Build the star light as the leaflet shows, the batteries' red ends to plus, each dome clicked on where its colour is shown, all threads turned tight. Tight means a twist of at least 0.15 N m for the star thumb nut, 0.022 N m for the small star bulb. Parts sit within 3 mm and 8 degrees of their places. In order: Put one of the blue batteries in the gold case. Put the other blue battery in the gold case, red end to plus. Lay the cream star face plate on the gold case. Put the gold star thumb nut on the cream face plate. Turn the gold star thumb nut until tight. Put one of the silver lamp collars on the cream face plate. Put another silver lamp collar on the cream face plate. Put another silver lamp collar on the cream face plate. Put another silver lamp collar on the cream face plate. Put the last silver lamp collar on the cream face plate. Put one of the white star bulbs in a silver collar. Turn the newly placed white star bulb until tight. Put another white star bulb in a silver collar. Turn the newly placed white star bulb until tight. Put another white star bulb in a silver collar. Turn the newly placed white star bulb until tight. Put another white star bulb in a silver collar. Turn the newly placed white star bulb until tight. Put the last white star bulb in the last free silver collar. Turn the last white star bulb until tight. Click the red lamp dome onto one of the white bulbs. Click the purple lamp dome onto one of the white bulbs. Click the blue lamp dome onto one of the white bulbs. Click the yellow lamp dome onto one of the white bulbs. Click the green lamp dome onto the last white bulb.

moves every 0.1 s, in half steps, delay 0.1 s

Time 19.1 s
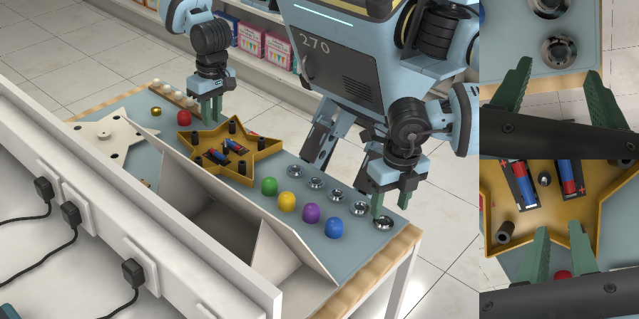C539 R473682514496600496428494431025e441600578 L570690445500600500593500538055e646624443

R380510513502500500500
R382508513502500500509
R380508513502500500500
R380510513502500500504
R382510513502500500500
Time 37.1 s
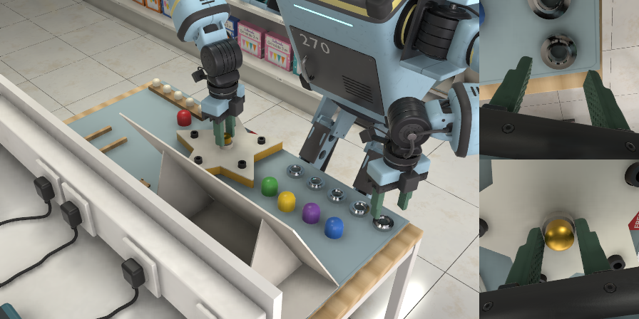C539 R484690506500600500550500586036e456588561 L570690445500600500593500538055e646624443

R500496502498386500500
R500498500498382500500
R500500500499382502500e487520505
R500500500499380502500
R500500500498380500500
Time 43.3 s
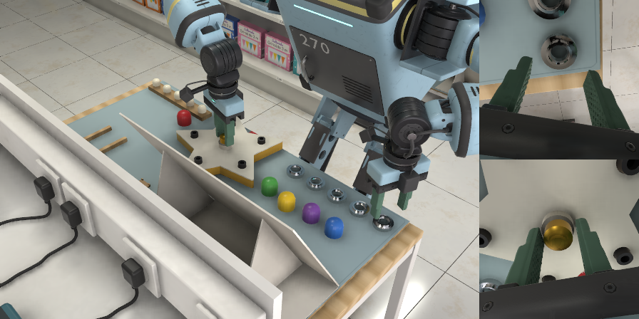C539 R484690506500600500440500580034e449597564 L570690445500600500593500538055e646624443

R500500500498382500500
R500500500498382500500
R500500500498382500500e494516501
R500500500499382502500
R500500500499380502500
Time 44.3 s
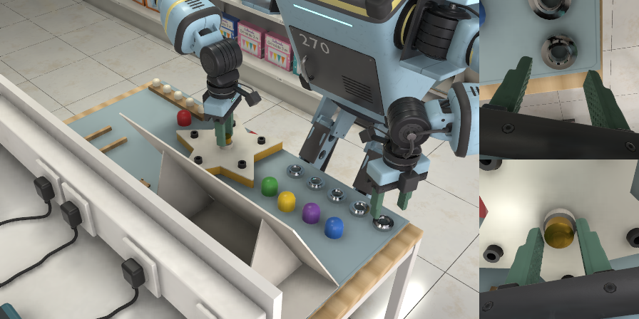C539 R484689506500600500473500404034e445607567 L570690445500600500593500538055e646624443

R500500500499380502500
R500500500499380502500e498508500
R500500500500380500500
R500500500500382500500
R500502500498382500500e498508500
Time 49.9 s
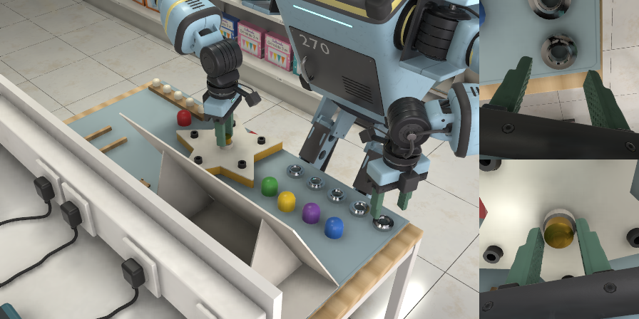C539 R484690506500600500472500404034e445607567 L570690445500600500593500538055e646624443

R500500500499380502500
R500500500499382502500e498508500
R500500500500380500500
R500502500500380500500
R500502500498380500500e498508500
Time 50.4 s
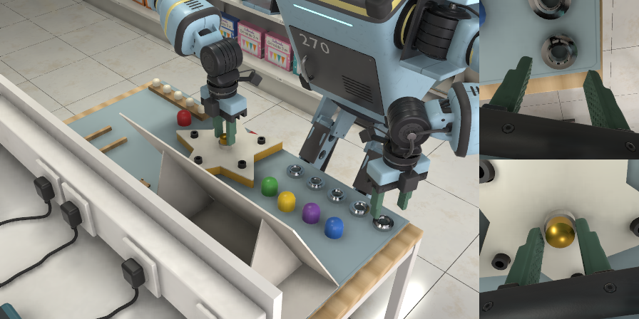C539 R484690507500600500581500442034e443611567 L570690445500600500593500538055e646624443

R500500500498388500488
R500500500500430502500
hold
hold
R498500500500500500500
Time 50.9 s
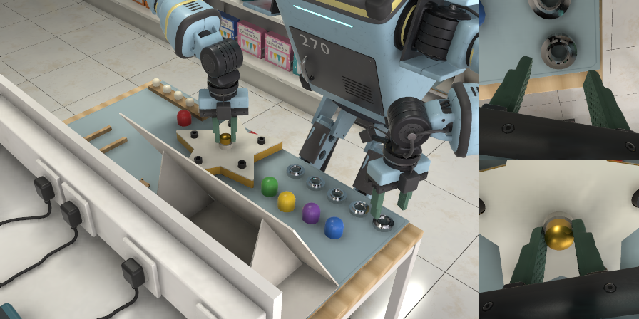C539 R484690506500600500600500503027e443612567 L570690445500600500593500538055e646624443

hold
hold
R498500500500550500500
R498500500500600500500e502492500
R498500500500620500500
R498500500502620500500e504484499
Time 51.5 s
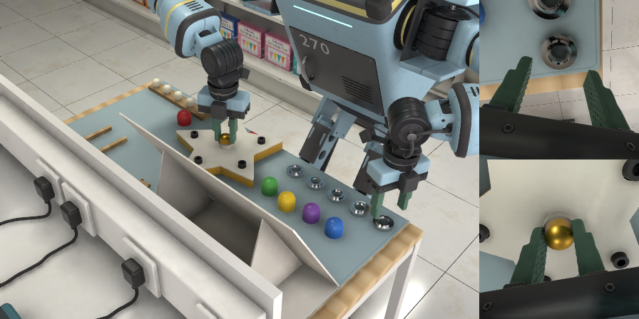C539 R484690506500600500585500448027e443611567 L570690445500600500593500538055e646624443

R498500500501622498500
R498500500501622498500
R496500501502622500500e502490500
R496500501502620500500
R496500501502620500500e505484497
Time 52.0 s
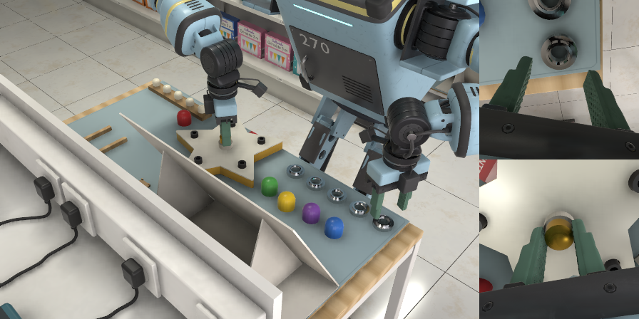C539 R484690506500600500491500400027e444608567 L570690445500600500593500538055e646624443

R496500501502622500500
R496500501502622500500
R496500501502622500500e507484496
R498500500504622499500
R499500502504622499500
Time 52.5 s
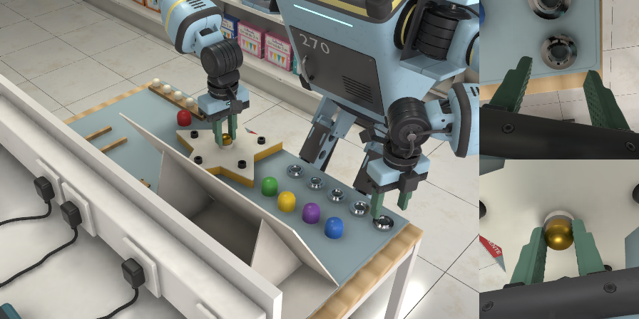C539 R484690506500600499411500454027e446605566 L570690445500600500593500538055e646624443

R499500502502620500500e509480496
R499500502502620500500
R499500502501620498500e511478495
R499500502501620498500
R499500502502620500500
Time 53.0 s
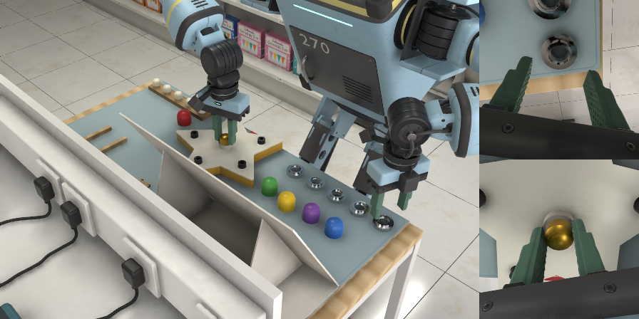C539 R484690506500600500427500568027e449599564 L570690445500600500593500538055e646624443

R499500502502618500500
R499500502502620500500e517476492
R499500502502620500500
R499500502504620499500
R498500500504612499500e519474492
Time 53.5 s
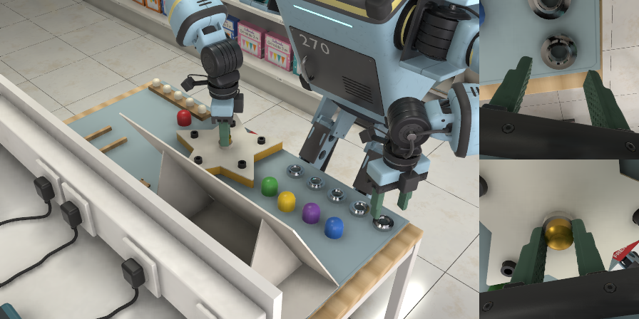C539 R484690506500600500528500596027e452593563 L570690445500600500593500538055e646624443

R498500500502570500500
R498500500500518500510
R498500500500458500507
R498500500500412500500
R500500500500394500500
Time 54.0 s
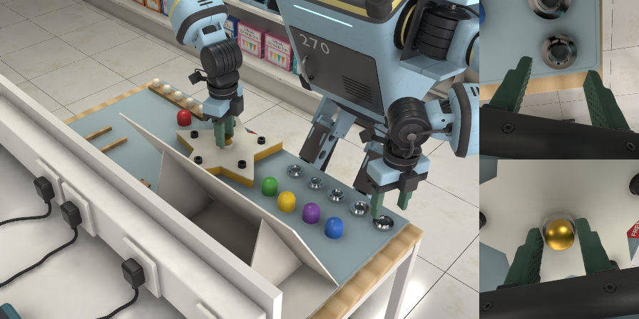C539 R484690507500600500527500596034e452593563 L570690445500600500593500538055e646624443

R502500500498390500500e487520505
R502500500498390500500
R500500500498390500500
R500500500498390500500
R498500500499388502500e494514501
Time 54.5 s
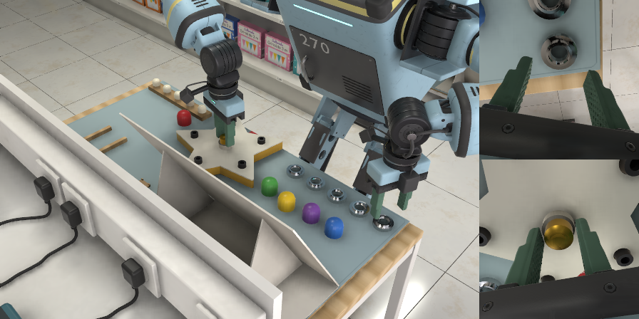C539 R484690506500600500431500573034e448600565 L570690445500600500593500538055e646624443

R500500500499390502500
R502500500498390500500
R500500500500390500500
R498500500500390500500e495510503
R500500500498390500500
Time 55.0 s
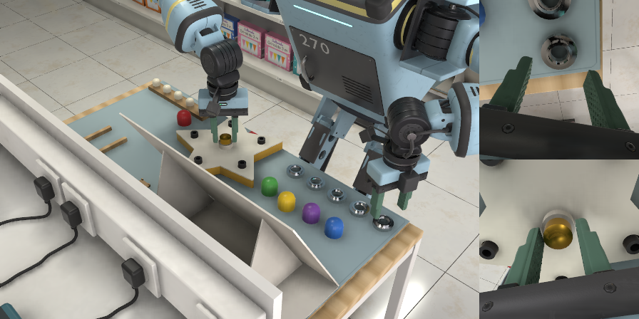C539 R484690506500600500401500489034e446603565 L570690445500600500593500538055e646624443

R500500500498388500500
R500500500498390500500
R500500500498390500500e496510501
R500500500498390500500
R500500500498390500500
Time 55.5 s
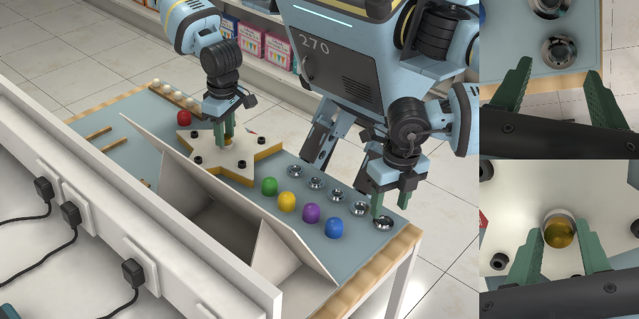C539 R484690506500600500469500405034e445607567 L570690445500600500593500538055e646624443

R500502500500390502500e498512499
R500500500499390502500
R500498500498390500500
R500500500500388500500e500508498
R500502500500390502500
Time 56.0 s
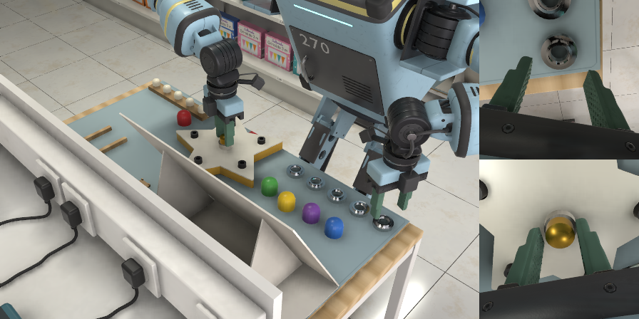C539 R484690507500600500557500418034e443610567 L570690445500600500593500538055e646624443

R500500500498390500500
R500500500498390500500e497508503
R500500500498398500481
R500500500500436502500
R498498500500476502500
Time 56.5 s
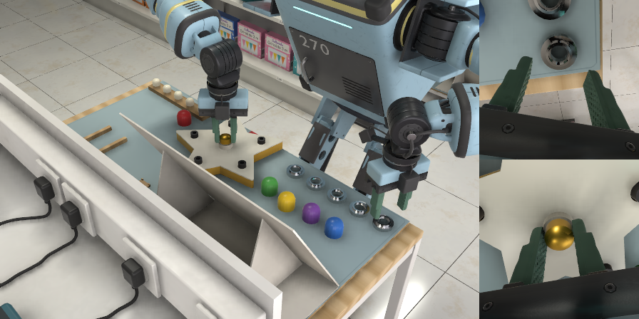C539 R484690506500600500600500503027e443612567 L570690445500600500593500538055e646625443

hold
hold
hold
R498498500500550500500
R498498500500600500500e504486499
R498500500502618500500
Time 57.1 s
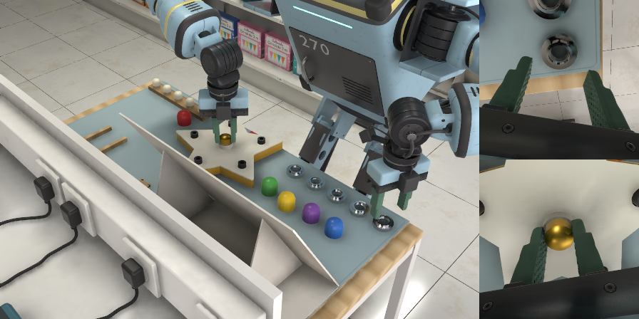C539 R484690506500600500598500481027e443611567 L570690445500600500593500538055e646624443

R498500500502620500500
R498500500501622498500e502492500
R498500500501622498500
R498500500502622500500e504484499
R496500501502622500500
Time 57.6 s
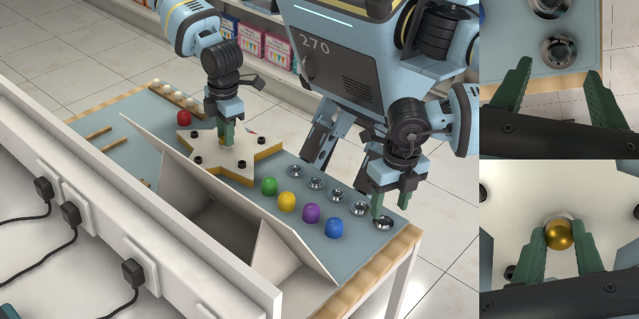C539 R484690506500600500527500404027e444609567 L570690445500600500593500538055e646624443

R496500501502620500500
R496500501502622500500e505484497
R496500501502622500500
R496502501502620500500
R496502501504622499500e509484494
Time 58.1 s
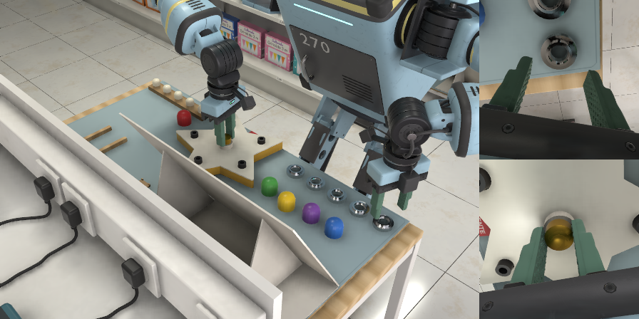C539 R484690506500600499433500425027e445606566 L570690445500600500593500538055e646624443

R499502502504622499500
R499502502502620500500
R499502502502620500500e506484499
R499502502501620498500
R499502502501620498500e511478495
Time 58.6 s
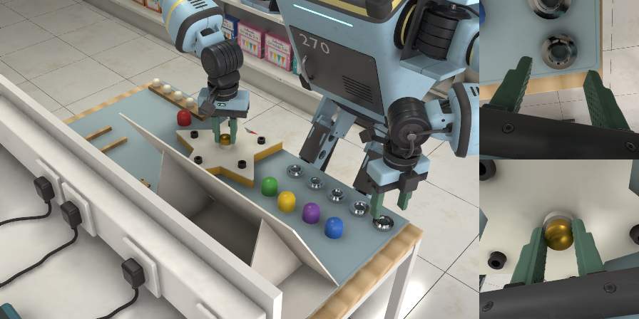C539 R484690506500600499404500527027e447602565 L570690445500600500593500538055e646624443

R499502502503620497500
R499502502503620497500
R499502502502622500500
R498502500502612500500
R498502500502572500500
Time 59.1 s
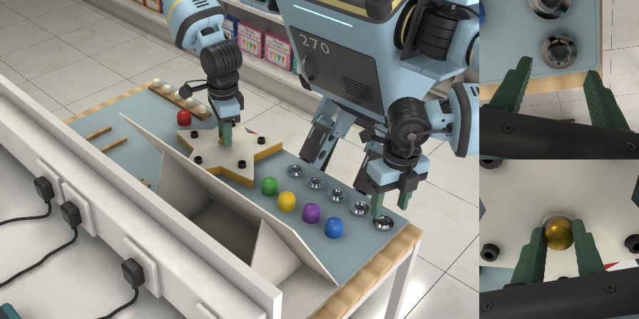C539 R484690506500600500481500598027e450597564 L570690445500600500593500538055e646624443

hold
R500502500500506500500
hold
hold
R500502500500502500510 L497510503
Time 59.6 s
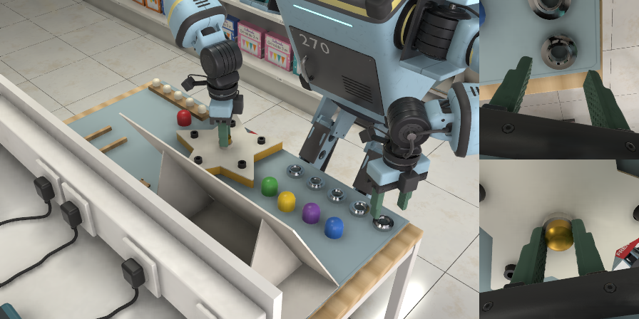C539 R484690506500600500512500599027e451596563 L570690445500600500593500538055e646624443

R500502500500502500507 L496524507
L497538505
L499546502
L500540500
R500498502 L500526500
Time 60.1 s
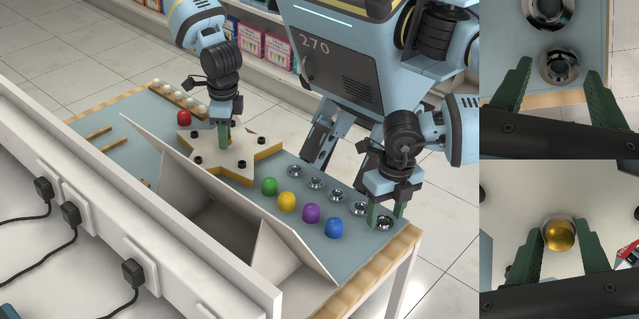C539 R484691506500600500513500599034e451596563 L569698446500600500593500538055e644626442

R500482502500496500500 L500512502
R497464507500490500500e502476516
R480450529500478500500
R460448559500466500500
R441468583498460500500
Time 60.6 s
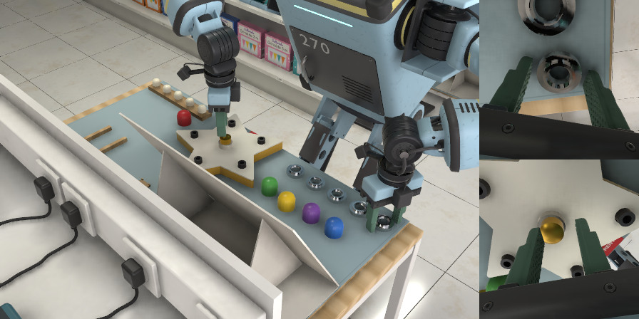C539 R480681513500600500498500600034e448590573 L569701446500600500593500538054e643626442

R433494600500456500500e446524621
R428508607500456502500e448544631 L500502500
R428512607500456502500e458560637
R428512607500456502500e472566644
R428512605500456500500e489566648
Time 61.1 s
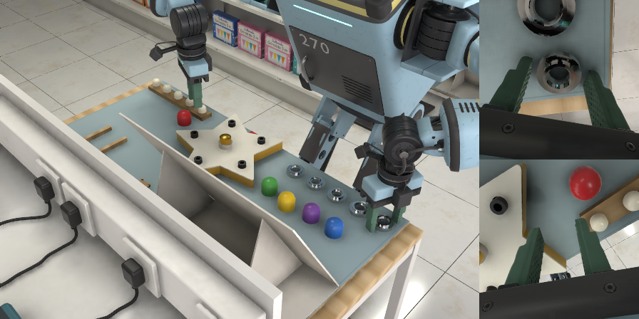C539 R461682541500600499458500591034e436602610 L569701446500600500593500538055e643626442

R428512605500456502500e508562640
R426514607500456502500e523568636
R428512607500456502500e537568633
R428512607502456501500e548560620
R429510603502456501500
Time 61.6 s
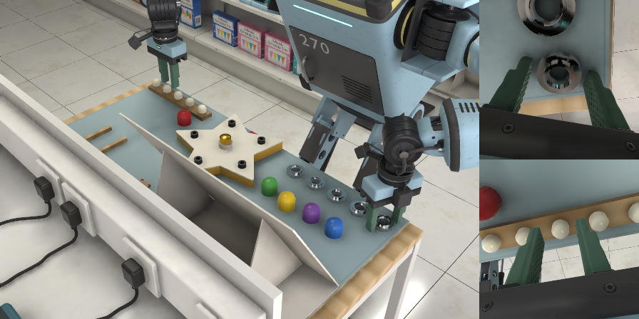C539 R443685570500600499425501566034e444620647 L569701446500600500593500538055e643626442

R435510593500460502500
R450508569500472502500
R469504544502482501500
R484502520502490501500
hold
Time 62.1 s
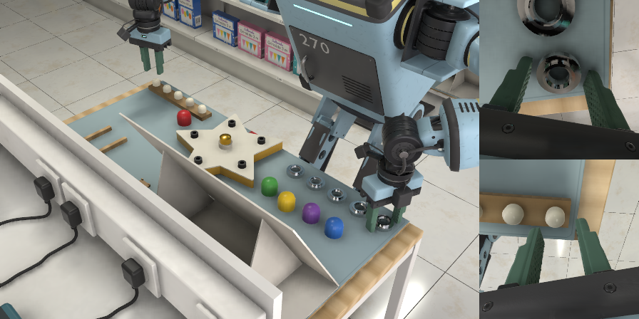C539 R432687587500600500411500546034e453627661 L569701446500600500593500538055e643626442

hold
hold
hold
L500502500500500500479
hold
hold
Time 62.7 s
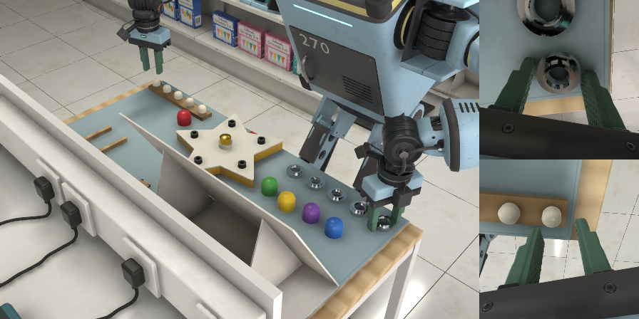C539 R432687587500600500411500546034e453627660 L569701446500600500593500538041e643626442

hold
hold
L500502500500500500494
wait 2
L500484500
L495464503
L468442520
L440436541e438466471
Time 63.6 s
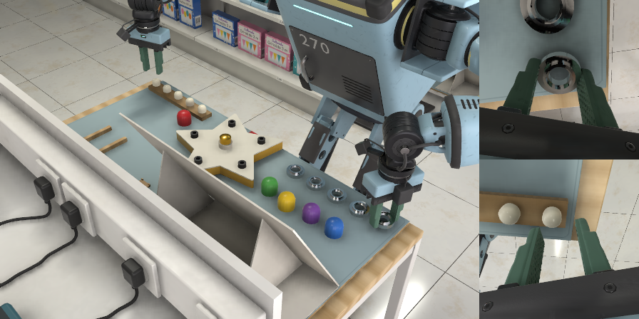C539 R432687587500600500411500546034e453627660 L568695447500600500593500538039e642625441

R498500500 L413452557
L397474569
L390490575
L389492577e354480482
L390492575e354482499
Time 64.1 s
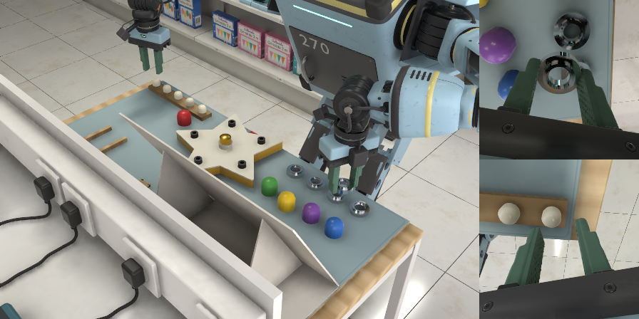C539 R432687587500600500411500546034e453628660 L546687462501600500593499538039e615618433

L390492575500500502500e357488513
L389492577e364488523
L391494577e370492534
L390492575
L390492575
